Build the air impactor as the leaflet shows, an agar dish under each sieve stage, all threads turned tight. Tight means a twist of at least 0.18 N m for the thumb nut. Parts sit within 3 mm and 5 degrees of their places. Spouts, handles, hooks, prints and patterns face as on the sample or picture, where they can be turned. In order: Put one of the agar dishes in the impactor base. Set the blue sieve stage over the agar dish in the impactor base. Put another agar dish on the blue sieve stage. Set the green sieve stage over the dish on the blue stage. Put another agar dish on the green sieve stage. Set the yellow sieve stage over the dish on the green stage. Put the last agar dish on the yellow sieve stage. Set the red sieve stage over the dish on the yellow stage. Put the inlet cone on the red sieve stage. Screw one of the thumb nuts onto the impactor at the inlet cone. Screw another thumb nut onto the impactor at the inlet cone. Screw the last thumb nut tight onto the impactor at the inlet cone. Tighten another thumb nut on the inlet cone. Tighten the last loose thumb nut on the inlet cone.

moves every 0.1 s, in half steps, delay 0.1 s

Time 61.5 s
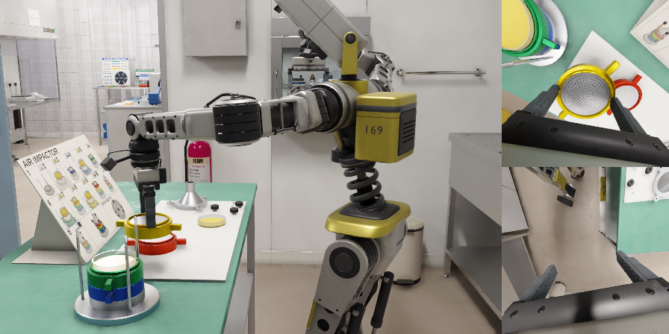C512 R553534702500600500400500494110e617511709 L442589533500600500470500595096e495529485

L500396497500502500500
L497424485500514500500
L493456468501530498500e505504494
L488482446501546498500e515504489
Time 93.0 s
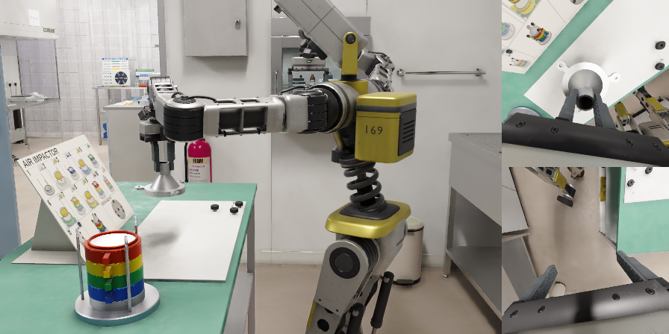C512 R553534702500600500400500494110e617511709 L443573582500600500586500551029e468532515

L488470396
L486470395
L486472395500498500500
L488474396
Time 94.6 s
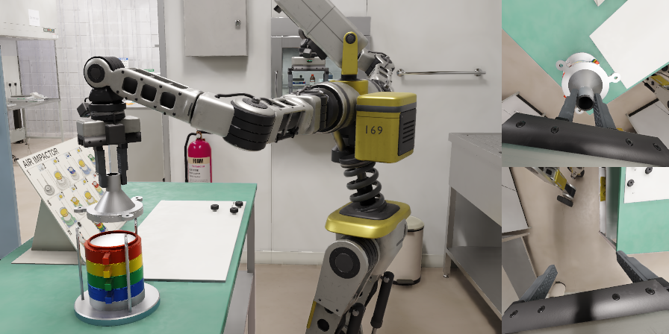C512 R553534702500600500400500494110e617511709 L433562491500600500584500555029e501530482

L498502493
hold
hold
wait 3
L499508502500498500500
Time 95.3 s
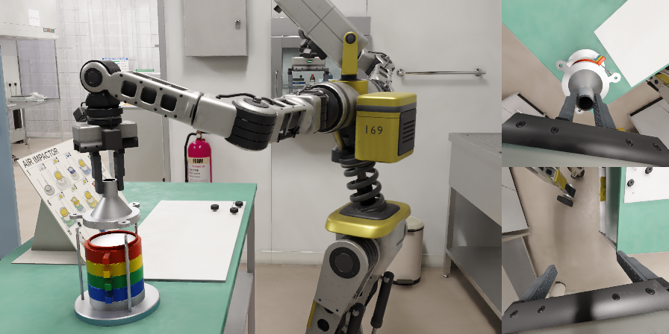C512 R553534702500600500400500494110e617511709 L433563489500600500584500554029e501530482

L499518502
L500522500
L500520500
L500518500
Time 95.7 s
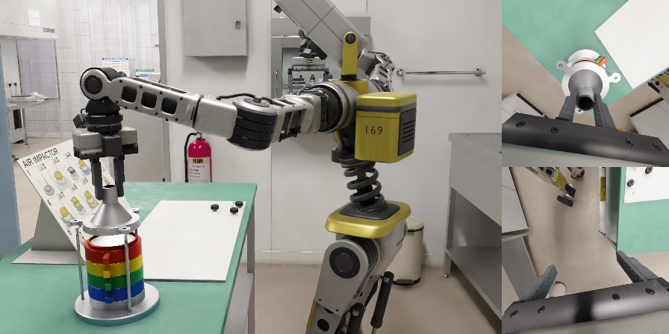C512 R553534702500600500400500494110e617511709 L432567489500600500583500555029e502530481

L501518498
L501518498
L500520500
L500518500
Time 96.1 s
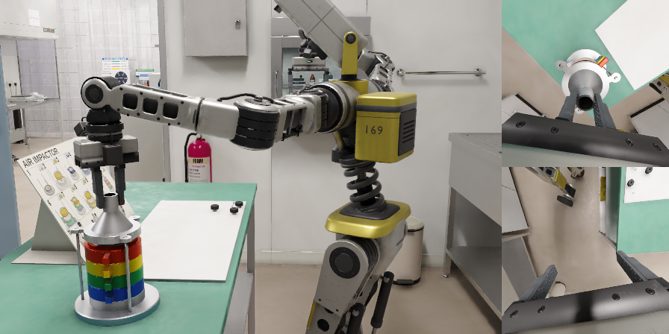C512 R553534702500600500400500494110e617511709 L433571489500600500583500555029e503530481

L500516500
hold
L500502500
hold
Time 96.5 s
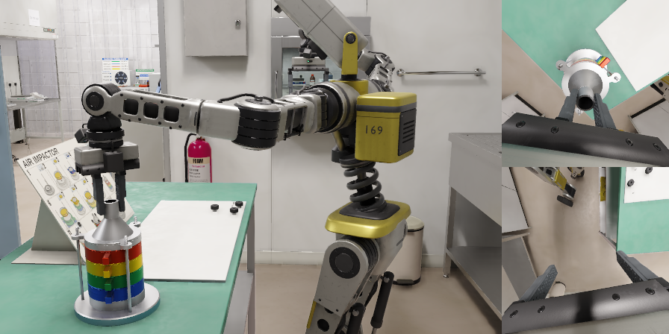C512 R553534702500600500400500494110e617511709 L433574489500600500583500555029e503530481

hold
L500500500500500500521
hold
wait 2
L500488500
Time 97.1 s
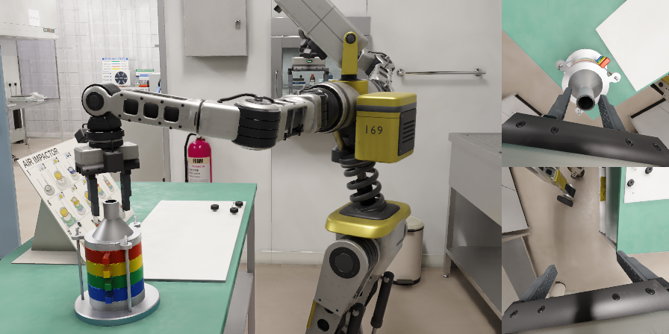C512 R553534702500600500400500494110e617511709 L433574489500600500583500555050e503530481

L499466502
L505450519500496500500
L519450549500490500500
L533466577500484500500
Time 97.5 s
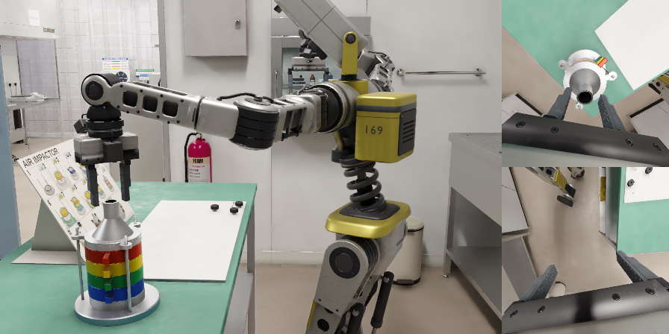C512 R553534702500600500400500494110e617511709 L433568491500600500583500556050e502530481

L537488593500480500500e503506497
L539502600500480500500e494506501
L539506603501480498500e489504504
L541510601501478498500
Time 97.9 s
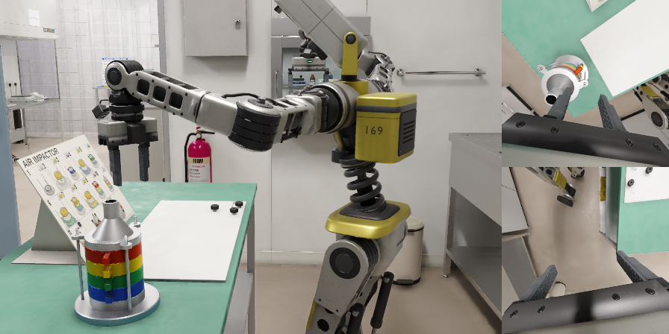C512 R553534702500600500400500494110e617511709 L440563510499600500575501567050e503531481

L541518601501478498500
L541526601500478500500
L539532600500478500500
L538536599501480498497
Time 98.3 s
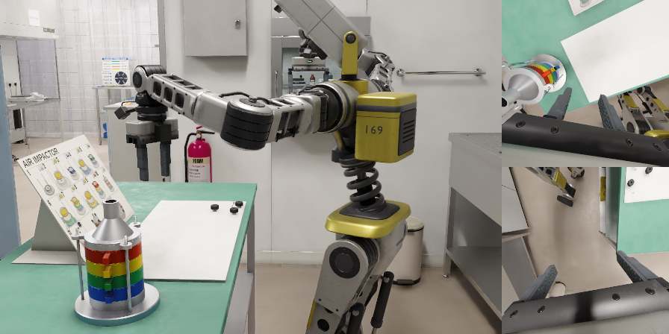C512 R553534702500600500400500494110e617511709 L450568534499600499561501579050e497530484

L537538596501480498500
L537538596500478500500
L537538596500478500500
L537538596502478501500
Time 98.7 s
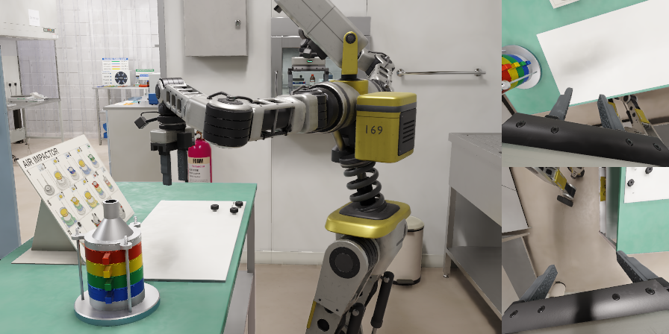C512 R553534702500600500400500494110e617511709 L457575553500600499550501586047e489531489

L537538596502478501500e440506559
L537538596501478498497e438506571
L537538596500478500500
L536538595500478500500
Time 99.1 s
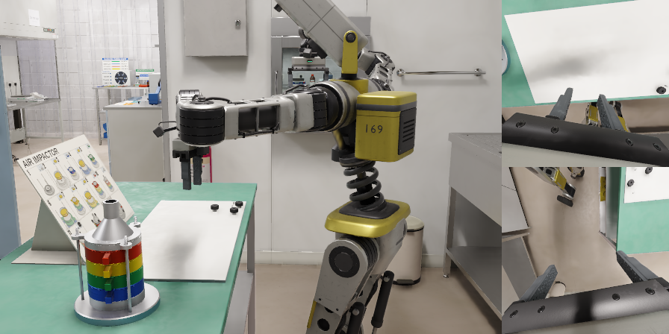C512 R553534702500600500400500494110e617511709 L466584576500600500534500594044e472533507

L539538594502478501500
L539538594502478501500
L537538596502478501500
L537538596500480500497e476522605
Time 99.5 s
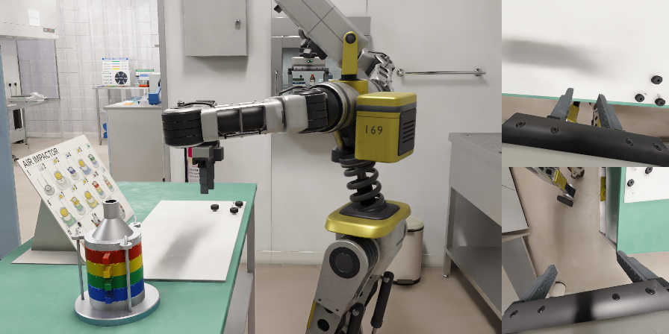C512 R553534702500600500400500494110e617511709 L474593597500600500519500598044e463538529

L537538596500480500500e484520607
L537538596502478501500e494524604
L537538596502478501500e502526601
L535536592503480500500
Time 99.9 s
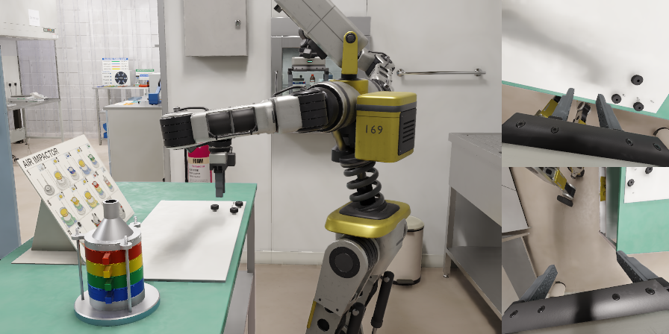C512 R553534702500600500400500494110e617511710 L481600615500600499505501600041e461542546

L533536582500482500500
L526532566500486500497
L519528547502492501500
L510520526
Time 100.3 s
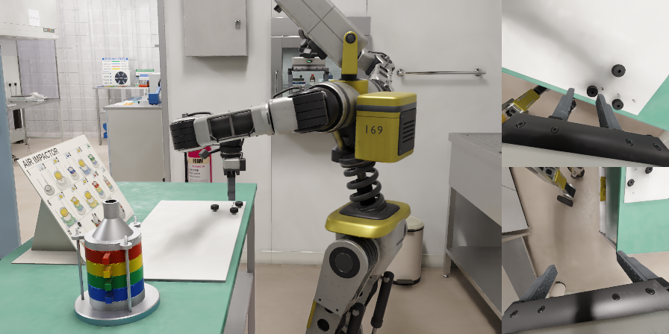C512 R553534702500600500400500494110e617511709 L488608633500600499491501600041e464547566

hold
L500502500
hold
hold
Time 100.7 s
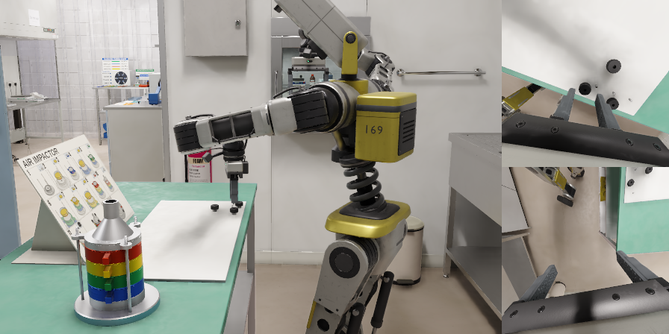C512 R553534702500600500400500494110e617511709 L489610636500600500490500599038e465549569

hold
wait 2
L500500500500512500500
L500500500500524500500
L500500500498532499500
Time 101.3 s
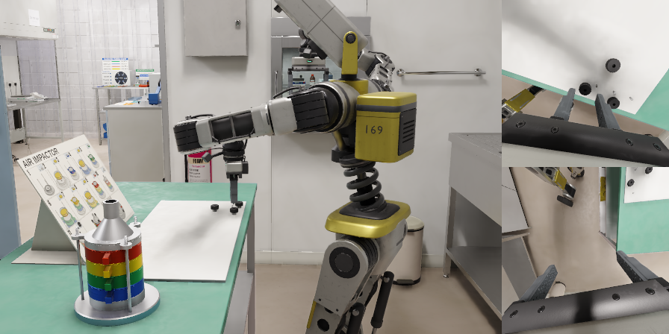C512 R553534702500600500400500494110e617511709 L489610636500600500499500600038e465549569

L500500500500534497500
L500500500501536498500
L500500500500536500500
L500500500500536500500
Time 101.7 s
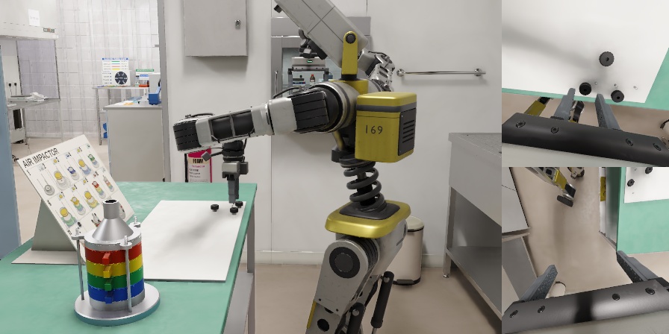C512 R553534702500600500400500494110e617511709 L489610636500600500522500598038e465548569

L500500500500536500500
L500500500500534500500
L500500500500534500500
L500502500500534500500
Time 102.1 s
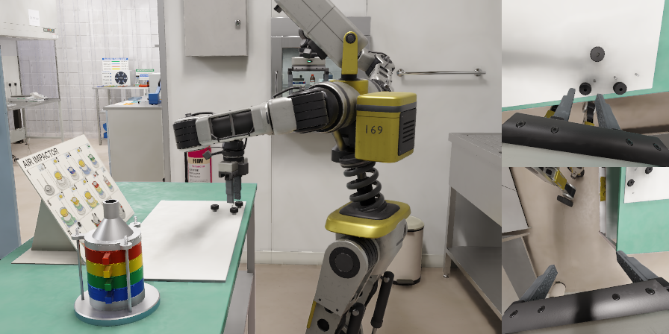C512 R553534702500600500400500494110e617511709 L489610636500600500547500588038e465547569

L500508500500534500500
L500522500500524500500
L500534500500510500500
L500536500
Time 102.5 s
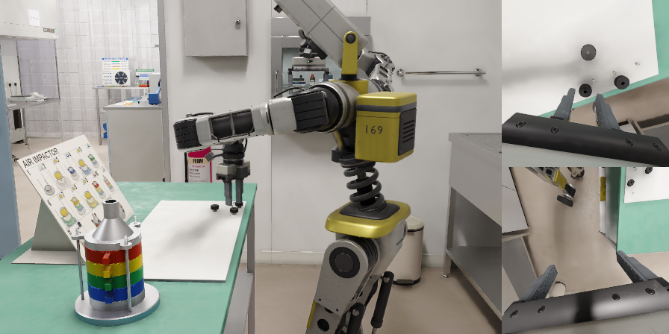C512 R553534702500600500400500494110e617511709 L489614636500600500564500577038e465548569

L501530498500500500500
L503516500
L500504500
hold
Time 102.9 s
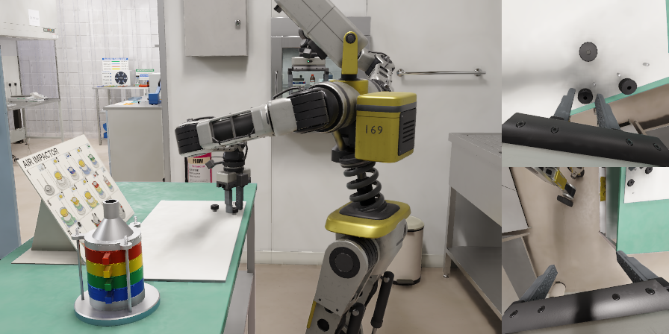C512 R553534702500600500400500494110e617511709 L489619636500600500564500577038e466551569

L500500500500500500476
hold
hold
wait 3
L498476496500498500500
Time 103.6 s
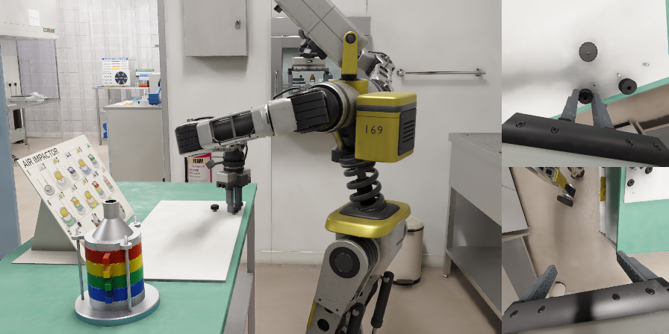C512 R553534702500600500400500494110e617511709 L489619636500600500564500577024e466551569

L493454486500490500500
L482446459500470500500
L472452427500450500500
L463456410500438500500e480472402
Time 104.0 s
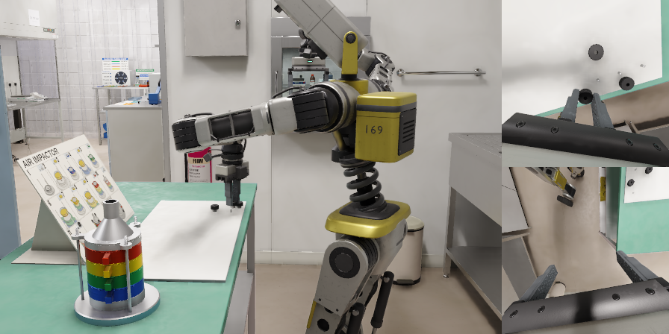C512 R553534702500600500400500494110e617511709 L487611632500600500556500583024e464547565

L463464404500434500500
L463466404498432499500
L461466403498432499500
L461466403498434499500
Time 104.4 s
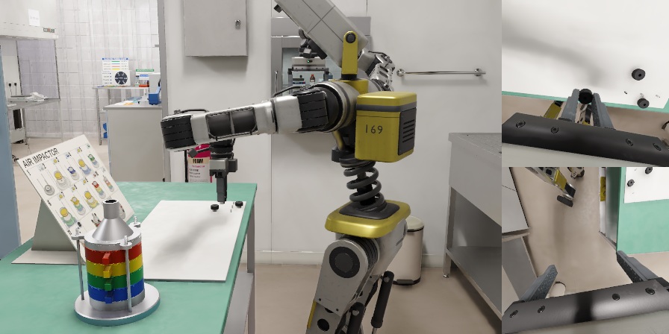C512 R553534702500600500400500494110e617511710 L480603612500600501511499599024e461542542

L463468404499434502500
L463466404499432502500
L463466404498432499500
L463466404498434499500
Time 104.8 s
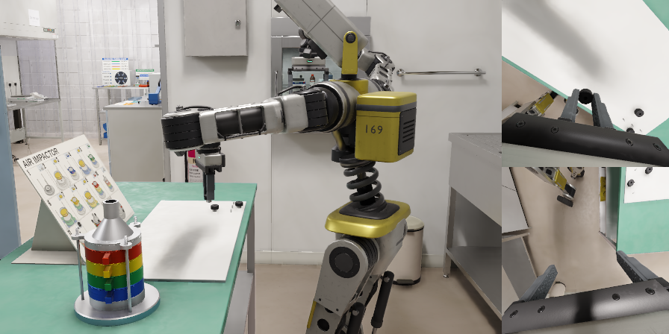C512 R553534702500600500400500494110e617511710 L472595591500600501461499592024e466538519

L461466403500434500500
L461466403500434500500
L463466404497434500500
L463466404497434500500
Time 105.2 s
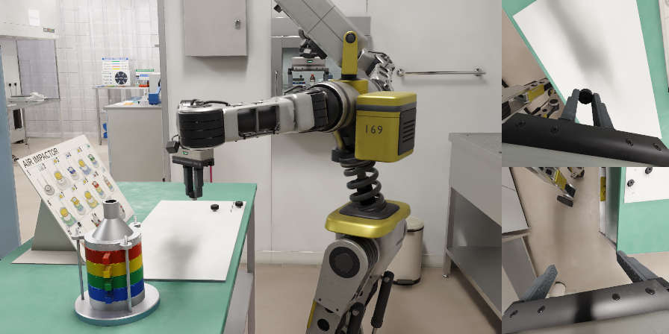C512 R553534702500600500400500494110e617511710 L464588570500600501422499562024e479533499

L463468404500434500500
L461466403500432500500
L463466404498432499500
L461466406497434500500e543500470
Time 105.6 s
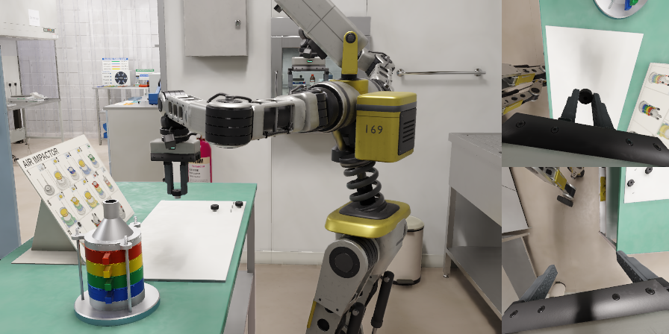C512 R553534702500600500400500494110e617511710 L456580549500600501401500516024e493530487

L461468406499434502500e539504475
L461468403500434500500e534504481
L461470403500434500500
L463476404497436500500
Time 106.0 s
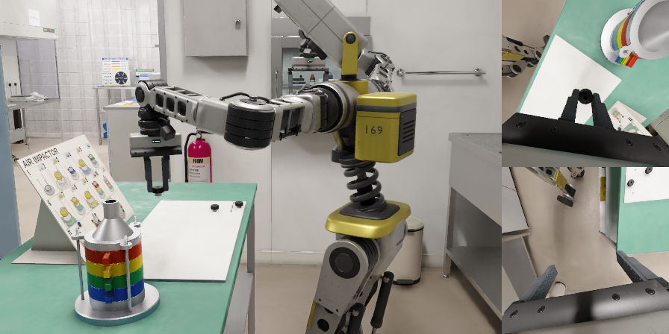C512 R553534702500600500400500494110e617511709 L448573528500600501406501467024e502530481

L465486408497438500500
L472500430497452500500
L481512453499468502500
L491510477499484502500
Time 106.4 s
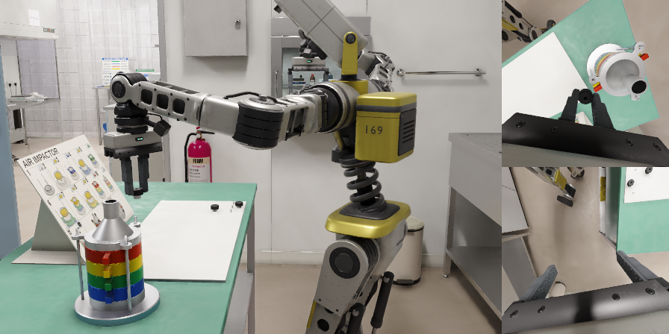C512 R553534702500600500400500494110e617511709 L441570509501600500429501430024e505530480

L498504493500496500500
hold
hold
L499500502
hold
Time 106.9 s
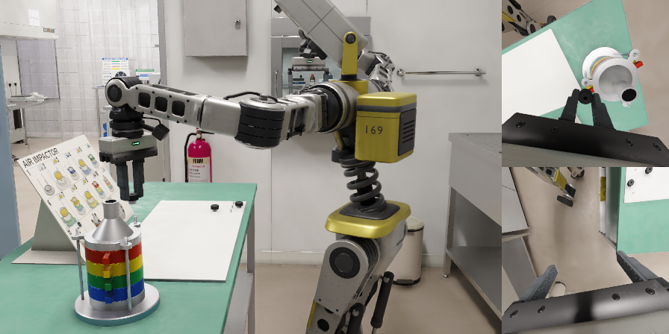C512 R553534702500600500400500494110e617511709 L439571506500600500434500425024e505529480

hold
hold
hold
L505514497
L509528495
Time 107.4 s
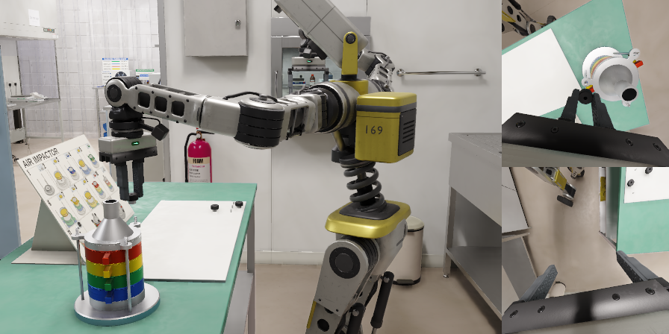C512 R553534702500600500400500494110e617511709 L439572506500600500434500425024e505529480

L508530494
L504524495
L501520498
L502518501
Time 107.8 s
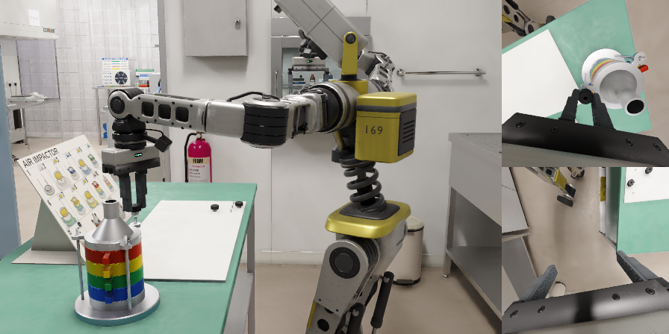C512 R553534702500600500400500494110e617511709 L441578505500600500434500425024e507529479

L500518500
L500516500e501506498
L500510500e497508500
hold
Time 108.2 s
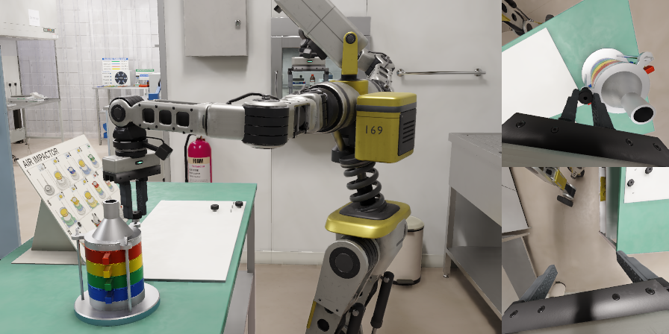C512 R553534702500600500400500494110e617511709 L441581505500600501434500425024e508530479

hold
hold
L501502498500546500500
L501502498500592500500
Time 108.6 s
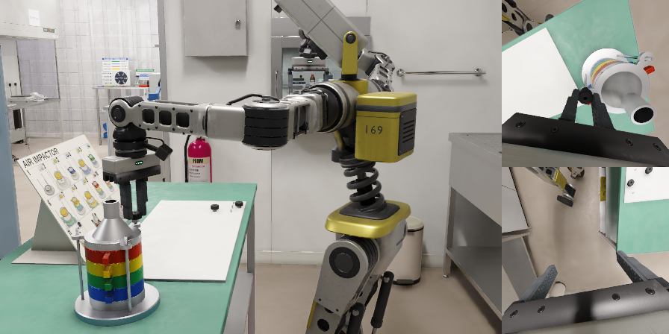C512 R553534702500600500400500494110e617511709 L441581505500600501431500427024e508530479

L501502498500610500500
L501502498500610500500e498506499
L498502499500610500500
L498502499500612500500
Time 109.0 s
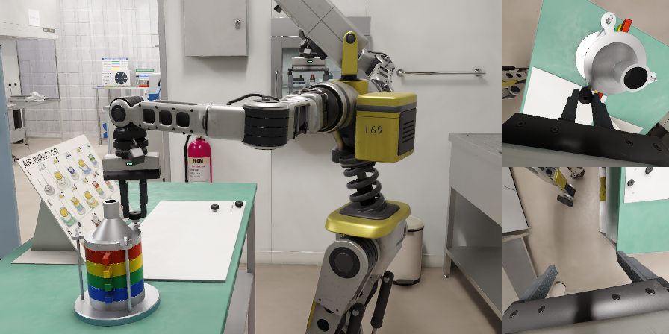C512 R553534702500600500400500494110e617511710 L441581505500600500400500509024e508530479

L498502499500612500500
L498502499501612498500
L498502499501612498500e501502498
L498502499501610498500
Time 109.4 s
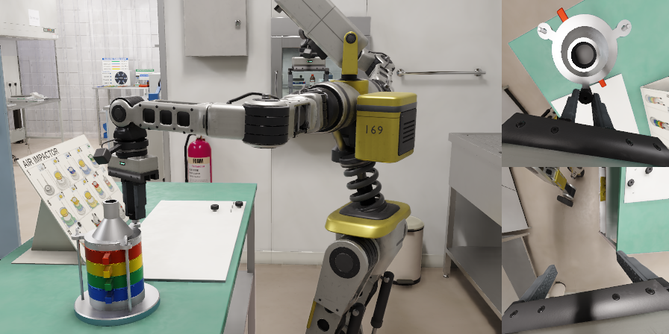C512 R553534702500600500400500494110e617511709 L441581505500600500440500580024e508530479

L498502499501610498500
L498502499501612498500e497504500
L497502500501612498500
L497502500501612498500
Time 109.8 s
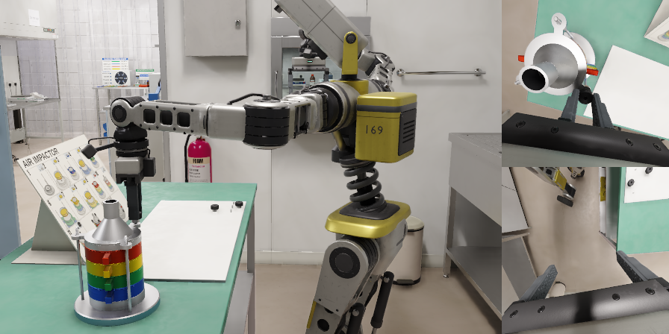C512 R553534702500600500400500494110e617511709 L441581505499600500508500600024e508530479

L497502500501612498500
L497502500501610498500e494504501
L497502500501610498500
L499502502500612497500
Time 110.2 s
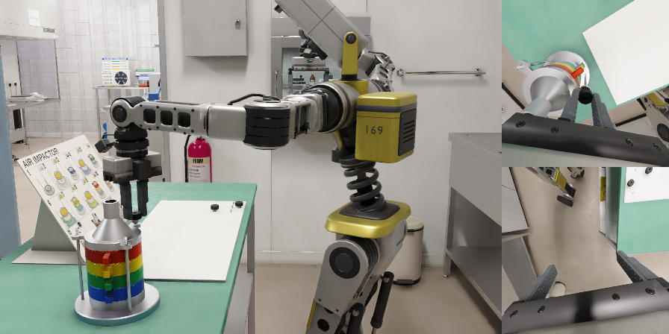C512 R553534702500600500400500494110e617511709 L441581505499600500578501562024e508530479

L499502502500612497500
L499502502500612497500e494504501
L499502502500612497500
L499502502500612497500
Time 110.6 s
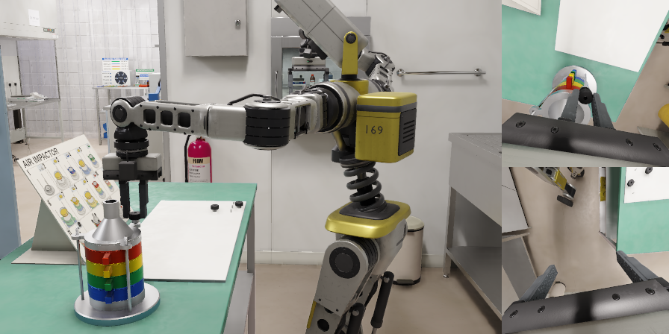C512 R553534702500600500400500494110e617511709 L441581505499600500597501474024e508530479

L499502502500612497500
L500502503500612497500e494504501
L502502501500612497500
L502502501500612497500
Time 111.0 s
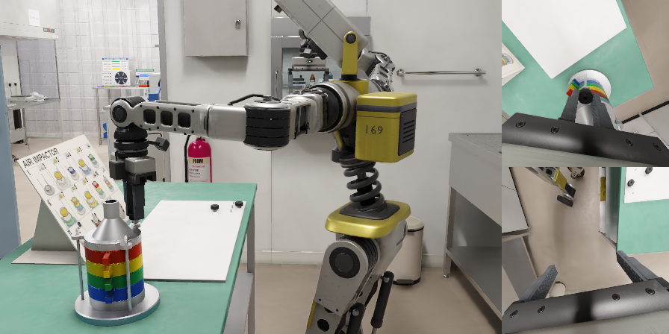C512 R553534702500600500400500494110e617511709 L441581505499600501546501411024e508530478

L502502501500610497500
L502502501500604497510
L502502501498566499509e494506501
L500500500498524499500
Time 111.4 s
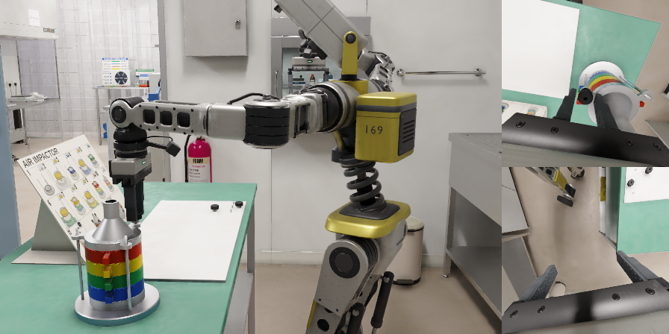C512 R553534702500600500400500494110e617511709 L441582505500600500479500402033e508530479

hold
L498500499500492500500
L500500500500454500500
L500500500498412499500
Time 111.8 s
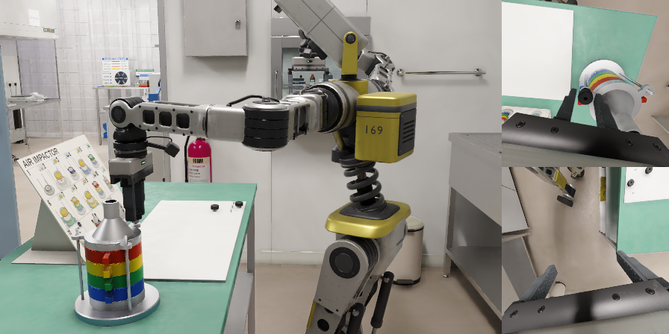C512 R553534702500600500400500494110e617511709 L441582505500600500484500401033e508530479

L500500500498390499500
L500500500499388502500e501500498
L500500500499388502500
L500500500500388500500
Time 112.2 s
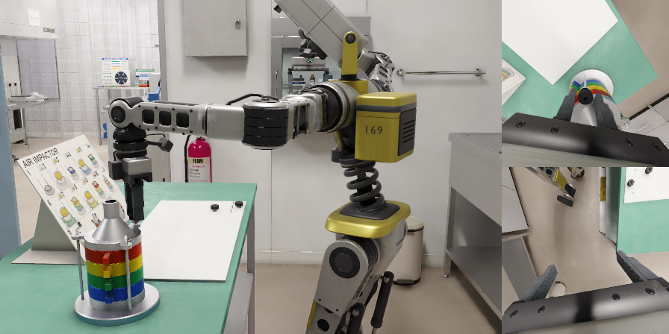C512 R553534702500600500400500494110e617511709 L441581505500600500559500419033e508530479

L500502500500386500500e498504499
L499500502499386502500
L499500502499388502500
L500500500500388500500
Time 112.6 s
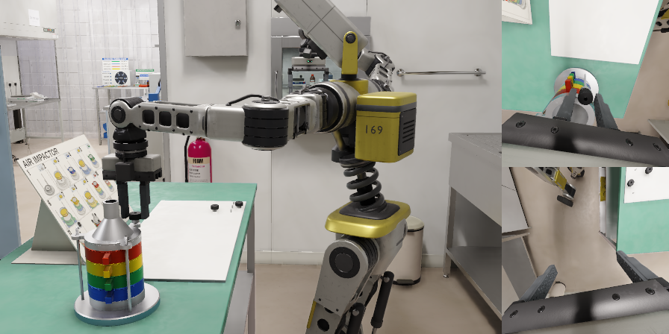C512 R553534702500600500400500494110e617511709 L441582505500600500599500490033e508530479

L500500500500388500500e501502498
L500500500500388500500
L500500500498388499500
L500500500498388499500e497500500
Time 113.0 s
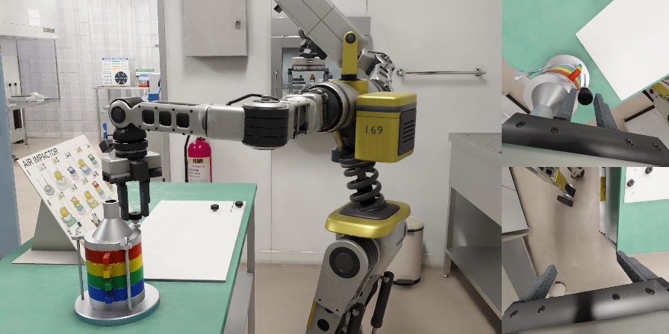C512 R553534702500600500400500494110e617511709 L441582505500600500575500567033e508530479

L499500502499388502500
L500500500499386502500
L501500498499386502500e498504499
L500500500500388500500
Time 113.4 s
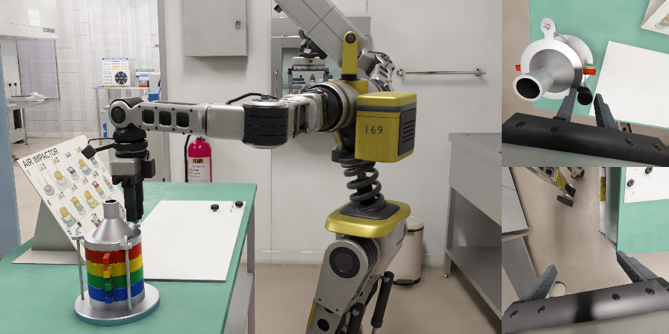C512 R553534702500600500400500494110e617511709 L441582505500600500490500599033e508530479

L500500500500388500500
L500500500498388499500
L500500500498388499500
L499500502499388502500e497502500
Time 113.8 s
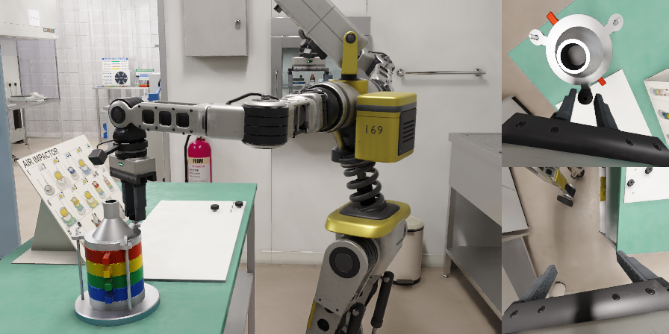C512 R553534702500600500400500494110e617511709 L441582505500600500426500568033e508529479

L500500500499388502500
L500500500500388500500
L500500500500386500500e497502500
L500500500498386499500
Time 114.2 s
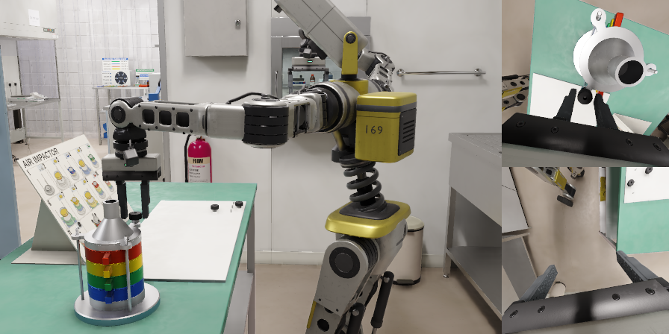C512 R553534702500600500400500494110e617511709 L441582505500600500402500480033e508530479

L500500500498388499500
L500500500500396500500
L500500500500434500500e498506499
L500500500500476500500
